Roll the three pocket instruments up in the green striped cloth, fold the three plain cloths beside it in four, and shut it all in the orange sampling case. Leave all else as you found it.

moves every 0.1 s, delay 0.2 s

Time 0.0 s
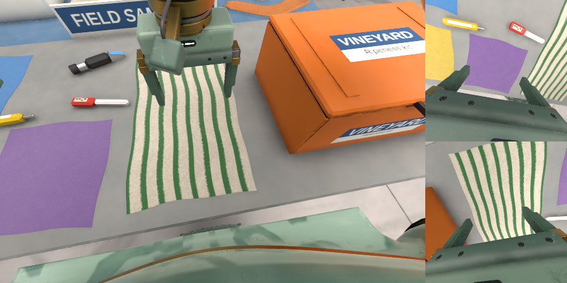C562 R493560302500600500401500484110e565511313 L407546294501600500599500516110e383482226 E491563

hold
E490493
E464477
E432457
E405440
E397435
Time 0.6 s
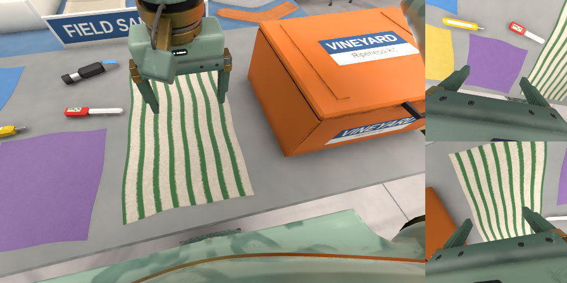C558 R485561300500600500404500473110e555513319 L400547281501600500596500527110e385484211 E484558

E410444
E441463
hold
hold
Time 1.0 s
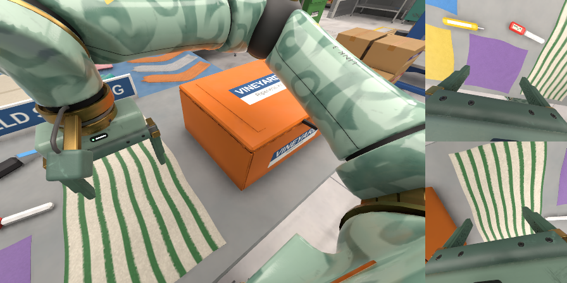C544 R461566285500600500421500438110e518518329 L389552236501600500579500562110e402489165 E462544

hold
hold
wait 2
E502500
E519496
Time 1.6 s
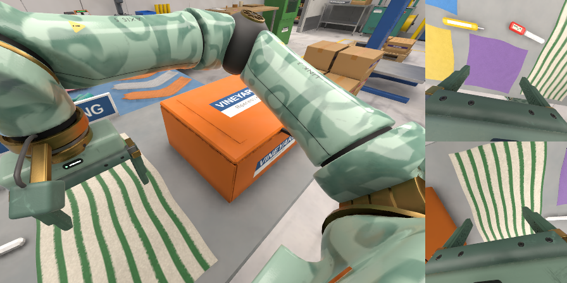C542 R459566283500600500424500435110e514518330 L389553231501600500576500565110e404489160 E460543

E548490
E582483
E608477
E618475
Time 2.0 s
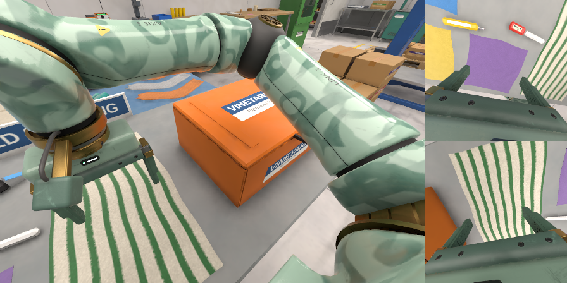C541 R468567289500600500415500448110e530519326 L391553248501600500585500552110e395490176 E469541

E610476
E585482
hold
L500499499
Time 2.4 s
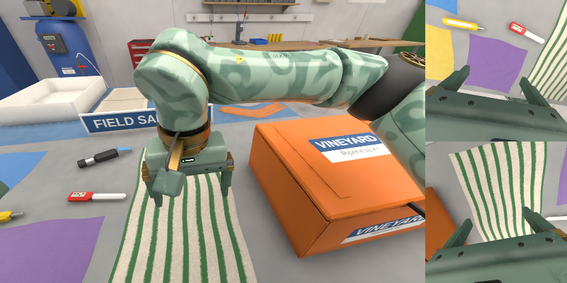C535 R499569297500600500400500491110e570521302 L412556294501600500600500508110e383492228 E495535

hold
R500499499
hold
hold
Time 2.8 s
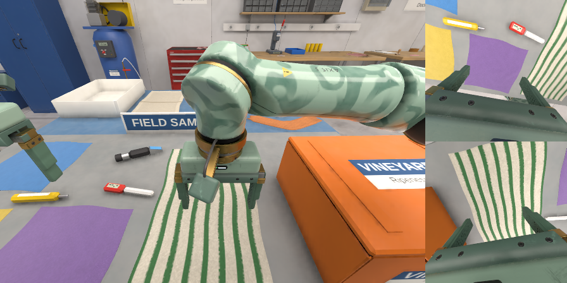C534 R504570297500600500400500499110e576522296 L417556301501600500600499500110e383492237 E500534

hold
E505502
E526509
E558520
E590532
E613540
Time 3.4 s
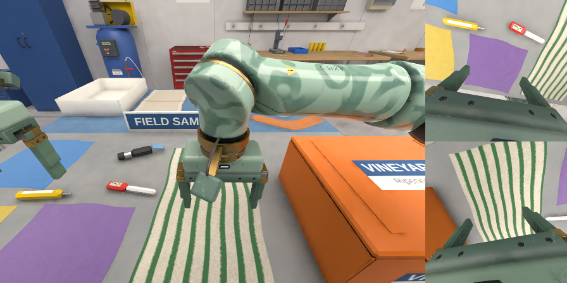C534 R506569296500600500400500502110e578521294 L419556303501600499600499498110e384492241 E502535

E618542
E605537
E574526
hold
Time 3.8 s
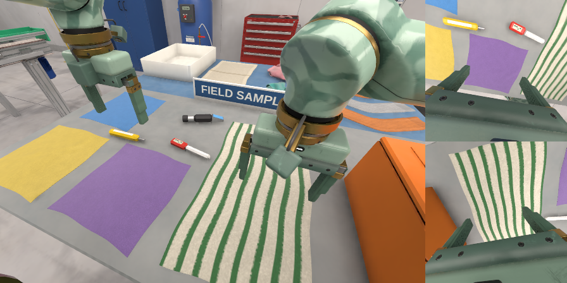C544 R537565288500600500412500548110e601517253 L464552334500600499588499452110e403488295 E529545

hold
hold
hold
hold
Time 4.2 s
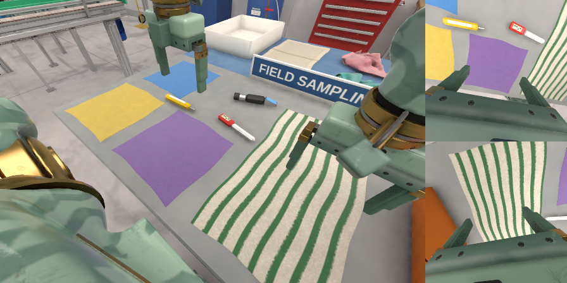C548 R548564281500600500423500564110e603516234 L485550340500600499577499436110e418487314 E540549

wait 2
L500500500
L499500502501499500500
L498501506502498499500
L496501509504496498500
L494502513505494498500
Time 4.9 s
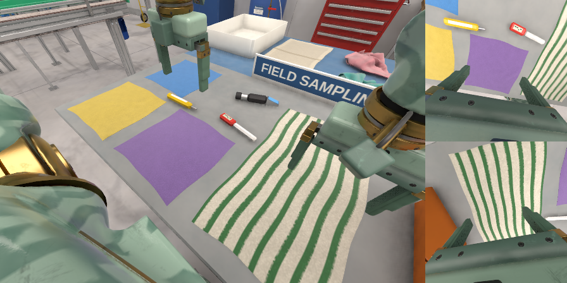C548 R548564281500600500423500564110e603516234 L485551342500600501577500437110e418487314 E540549

L492502518507492498500
L491502522508491497500
L489503525509490496500
L487504528511490495500e487508497
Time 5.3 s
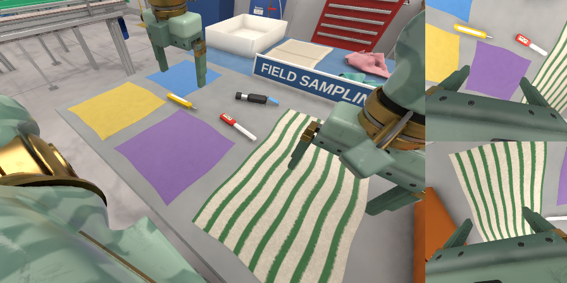C548 R548564281500600500423500564110e603516234 L482552349503599510584503446110e414489314 E540549

L486504530512489495500
L485504532513488494500
L485504534514488493500
L484504536515487492500e484515498
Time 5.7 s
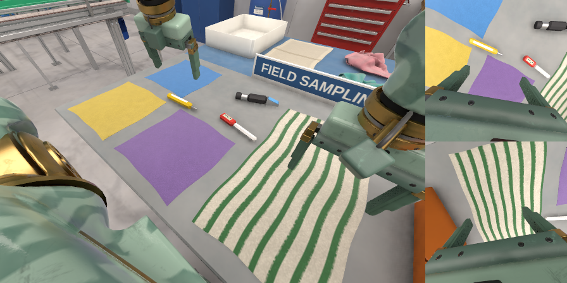C548 R548564281500600500423500564110e603516234 L476554362508596527592503460110e408494313 E540549

L484504536515488491500e484516497
L485504536516489490500e484519498
L487505535516490490500e485521499
L490505533516492489500e486523500
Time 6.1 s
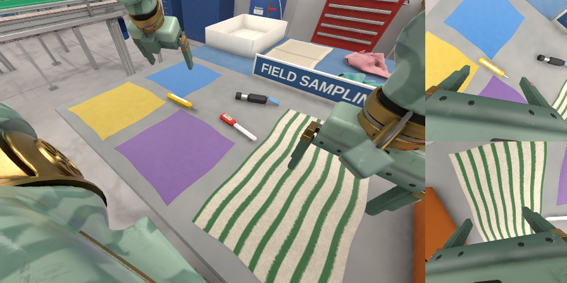C548 R548564281500600500423500564110e603516234 L471556375513588545597499475110e403499312 E540549

L494505531516494488500e486525501
L499504527516496487500e488526502
L505505524516498486500e490528503
L512506519516501486500
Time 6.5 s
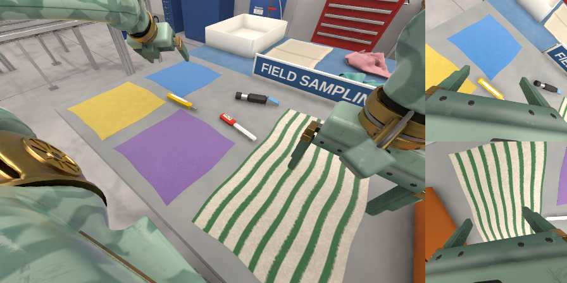C548 R548564281500600500423500564110e603516234 L467559390522571567598485484110e396512313 E540549

L519505514515505486500
L527499509515509486500
L534486507518514487500
L539469505523520488500e499524505
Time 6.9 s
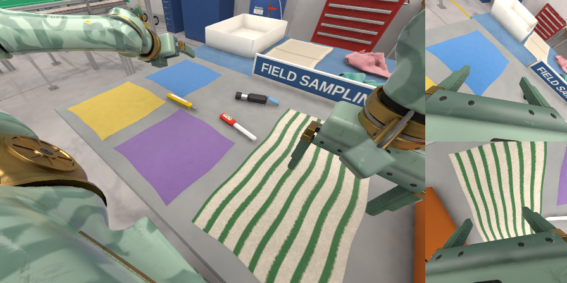C548 R548564281500600500423500564110e603516234 L475560397539549578591470473110e394523314 E540549

L540459500526525491500e501521505
L540458491527529496500e503517506
L539465482527530500500
L536474474527530503500
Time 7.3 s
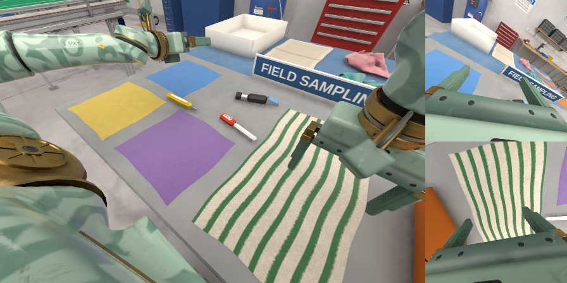C548 R548564281500600500423500564110e603516234 L492546397570516570571475434110e394532317 E540549

L534485467526531507500
L531496463524531510500
L526508462522530514500
L519519464521529518500e511509511
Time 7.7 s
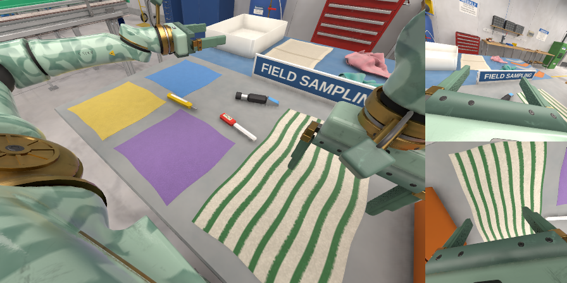C548 R548564281500600500423500564110e603516234 L507540384594503535535509407110e397537320 E540549

L512527467520527521500e512505511
L505533472517525523500e512501511
L497538479514522525500e513498512
L490538486513520527500e512497510
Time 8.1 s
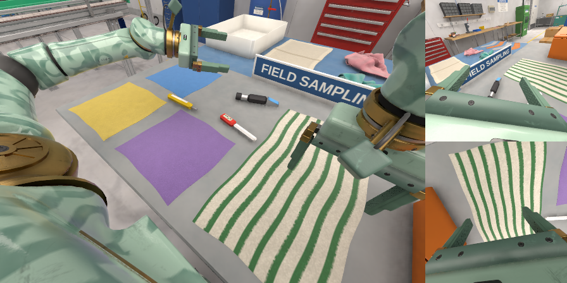C548 R549565281500600500423500564110e604516234 L513551370597526500490539409110e403540325 E540549

L484536492512517528500e513497510
L479534498510513528500e512495509
L474529503509510528500e511492508
L472524507508507528500
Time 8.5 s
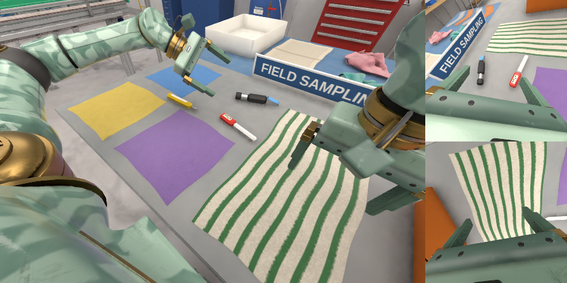C548 R548564281500600500423500564110e603516234 L506566366577562485451542424110e407538329 E540549

L469518511507504527500
L469512513505502525500
L469507513505500523500
L470503513504498522500
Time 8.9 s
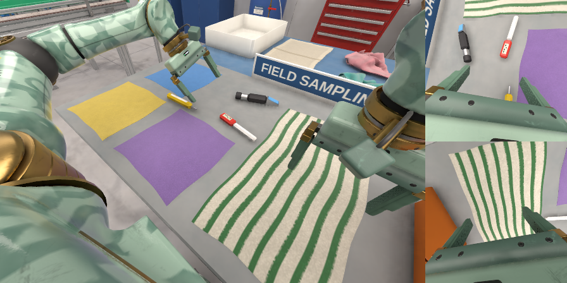C548 R548564281500600500423500564110e603516234 L493574371547587488432527431110e412535332 E540549

L472499512504497520500
L475496510504496517500e506488503
L478494509503495515500
L481492508503495513500
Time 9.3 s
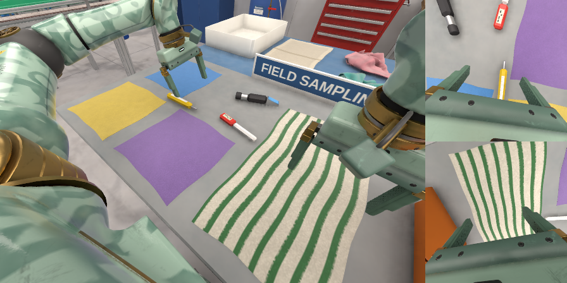C548 R548564281500600500423500564110e603516234 L482574376521598494429511430110e415532333 E540549

L484493506502496511500
L486494505502496509500
L490494504502496506500
L493495502501497504500
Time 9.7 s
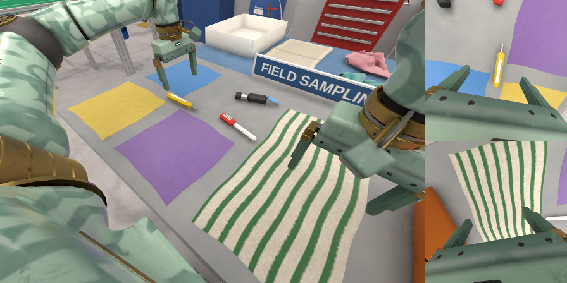C548 R548564281500600500423500564110e603516234 L474571379504600499433502426110e417528334 E540549

L495497501500498503500
hold
hold
hold
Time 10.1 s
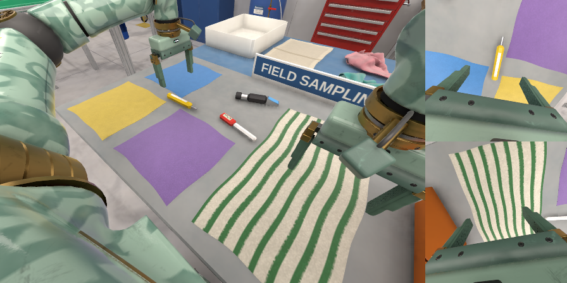C548 R548564281500600500423500564110e603516234 L472570380500600500436500423110e417527334 E540549

L500499499
L500501499501500500478
L500507498501499500500
L499515498500498500460
L499519498500497500479
L499521497500497500479
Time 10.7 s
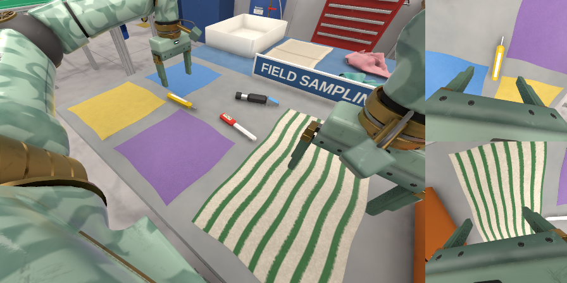C548 R548564281500600500423500564110e603516234 L472573380500600500436500423074e416529334 E540549

L500520497
L500519499
L500519499
L499518499
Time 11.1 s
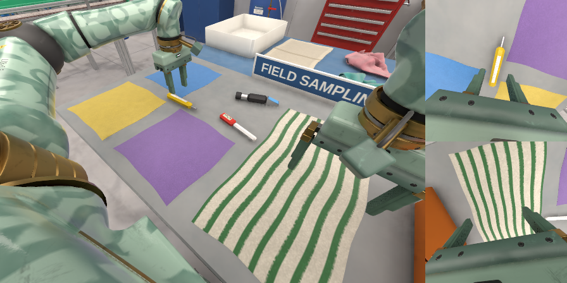C548 R548564281500600500423500564110e603516234 L472580379500600500439500421047e415531334 E540549

L499516500
L500515500501499500496
L500514500
L500510499
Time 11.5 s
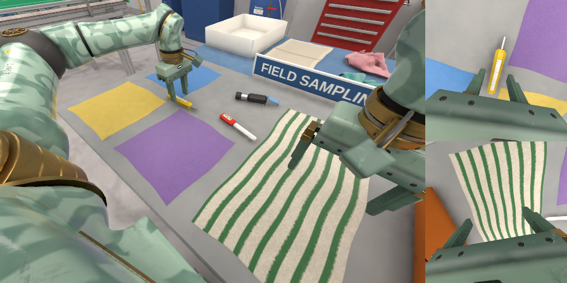C548 R548564281500600500423500564110e603516234 L472589379500600500439500421047e415534334 E540549

L500505499
hold
hold
hold
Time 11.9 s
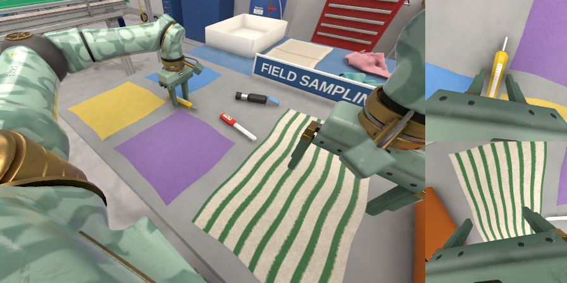C548 R548564281500600500423500564110e603516234 L472593379500600501439500420043e415535334 E540549

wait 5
L499499499500500500471
hold
hold
L500499500
hold
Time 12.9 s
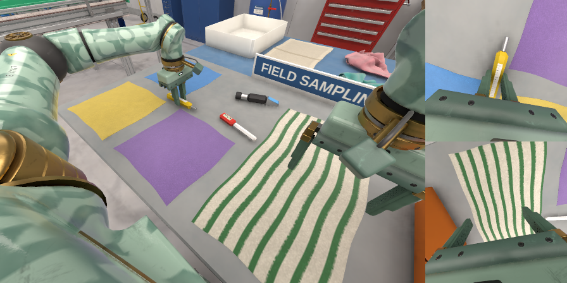C548 R548564281500600500423500564110e603516234 L472593379500600501439500420021e415535333 E540549

L500499500500500500492
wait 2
R503496496500505500500 L500493499
R506492492500509500500 L500486499
R509489489500513500500 L500481499
R510488488500515500500 L500480499
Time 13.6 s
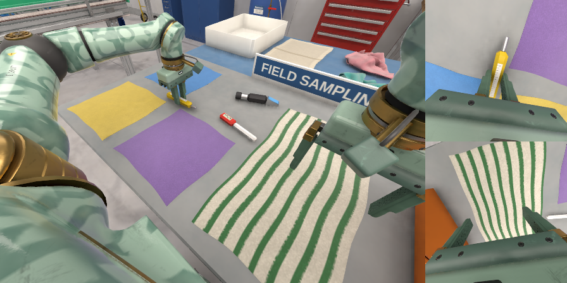C548 R549563280500600499426500568110e604516233 L472591379500600501440500420021e415535333 E540549

R511488489500516500500 L500480500
R511488488500516500500 L500482499
R510489487500517500500 L501486498
R510491488500517500500 L502490496
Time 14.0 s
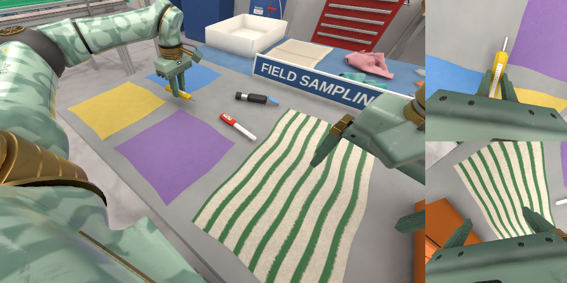C548 R554558275500600500443500582110e607514228 L472583379500600501439500420021e415533333 E540549

R511492488500516500500 L505491493500501500500
R511492488500517500500 L508492489
R512491487500518500500 L512492483
R512492487500518500500 L515493480499501500500
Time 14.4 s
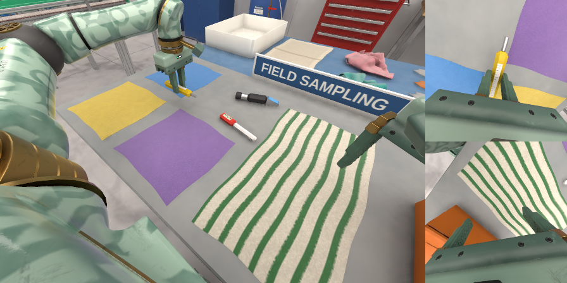C548 R558554270500600500464500593110e610513222 L474579377500600501439501421021e415531333 E540549

R512493487500518500500 L518494476
R512493487500518500500 L520494474500501499500
R512493487500518500500 L522494471500502499500
R511493487499519500500 L523495469
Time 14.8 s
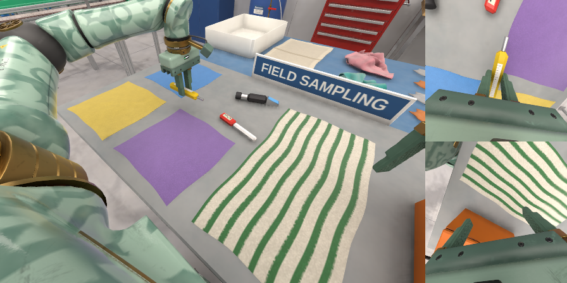C548 R564551265500600501494499600110e614513214 L481576367500600501438500422021e417531334 E540549

R511494488499519500500 L524496468e512494505
R510494489500518500500 L524496468499501500500
R510494489500519500500e505503488 L525496468500502500500
R509495489500519500500e504504490 L524497468e510500506
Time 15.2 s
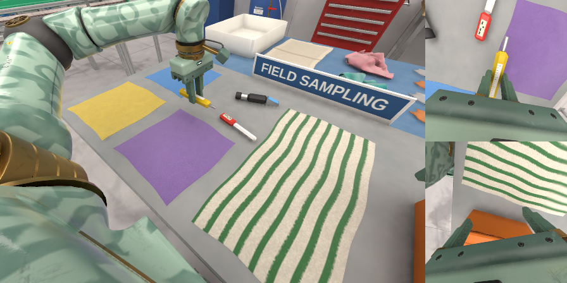C548 R569548260500600500522500598110e616513207 L492575353500600501436500423021e421529336 E540549

R508496491500518500500 L523498470e518496506
R506496492500518499500 L523497470
R505497492500518500500 L522499469
R505498493500518500500 L521501470
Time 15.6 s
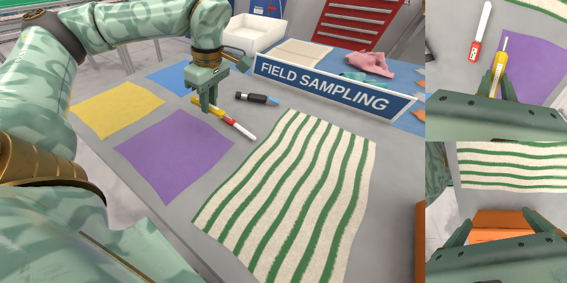C548 R572547256500600501548500588110e617514203 L502574341500600501436501424021e430528339 E540549

R505497493500519500500 L523501469
R504497493499519500500 L524501466
R504497493500519500500 L525501464
R505497494500518500500 L526502464499501500500
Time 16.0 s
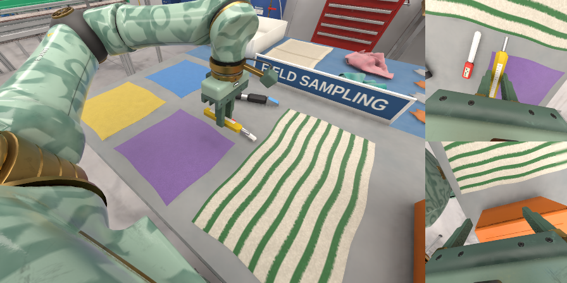C548 R575546253500600500570500571110e618514200 L511574327500600501436501424021e441528342 E540549

R504498494500518500500 L526503463
R503498494500519500500 L525503463
R503498494500519500500 L524503465
R502498495500518500500e501504498 L523503467
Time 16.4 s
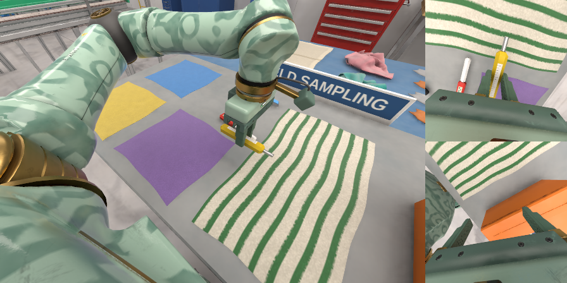C548 R576545251500600500587500549110e619515197 L522576312499600501435500424021e458529343 E540549

R502498496500517500500e501504499 L521504470
R502498496500517500500e501504499 L519504472
R501498495500517500500 L517504476
R501499495500517500500 L514505479
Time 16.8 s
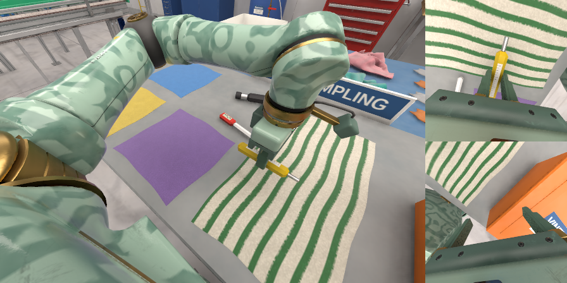C548 R577544249500600500597500525110e619516196 L531577299499600501435500424021e473530340 E540549

R500500497500517500500 L511507484
R500500497499517500500 L509509487
R500500497499517500500 L508512488
R500499497500517500500 L508514489
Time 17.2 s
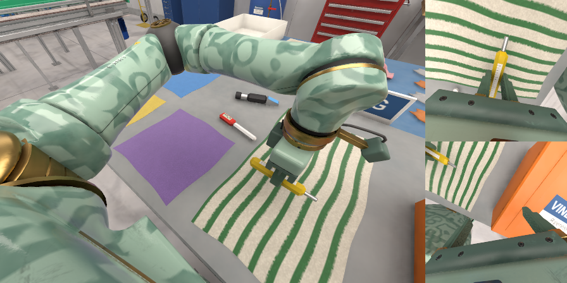C548 R578544247500600500600500500110e620517196 L537580291499600501435500424021e482532337 E540549

R499499497500516500500 L507515491
R499500498500515500500 L505515492
R499500498500513500500e500497495 L504514493
R500499498500511500500 L504512494
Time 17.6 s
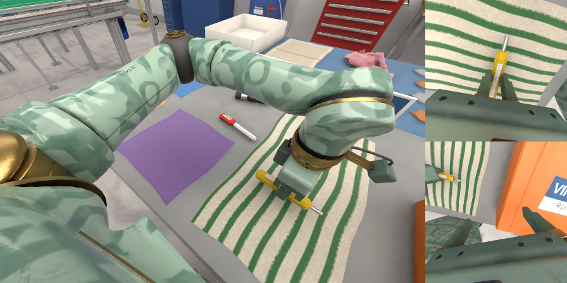C548 R578544247500600500598500478110e620518195 L539586288500600501435500424021e485535336 E540549

R500499498500507500500 L502506496
hold
hold
R499499500 L499499500
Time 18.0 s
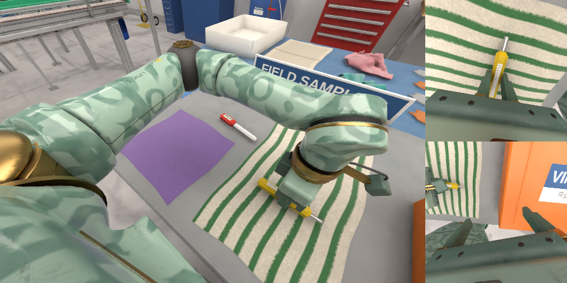C548 R578545246500600500594500465110e620518195 L541591286500600501435500424021e488539335 E540549

hold
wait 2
R499499499
hold
hold
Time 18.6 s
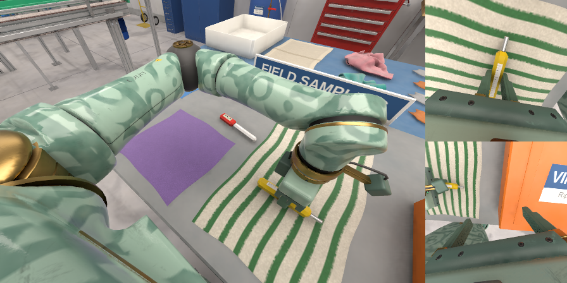C548 R578545246500600500594500465110e620518195 L541591286500600501435500424021e488539335 E540549

hold
L500500500
L500501500
L500502500
L500502499
L499502499
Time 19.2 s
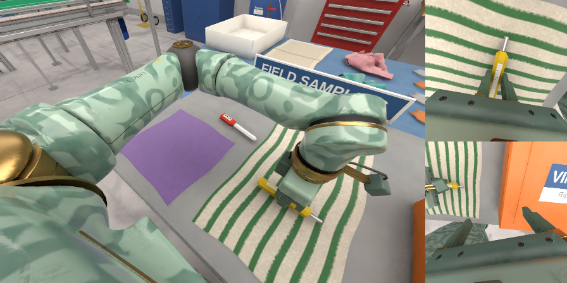C548 R578544246500600500594500465110e620518195 L541591286500600501435500424021e488539335 E540549

L499503499
L500503500
L500503500
L500502500
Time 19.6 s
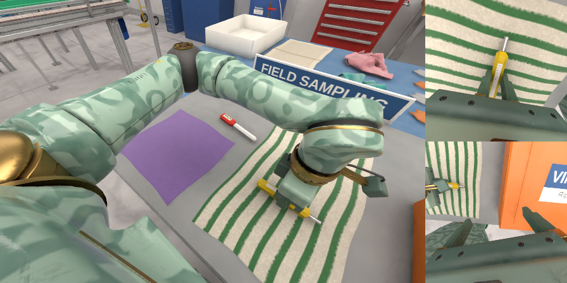C548 R578544246500600500594500465110e620518195 L541593286500600501435500424021e488540335 E540549

L500499500
hold
hold
hold
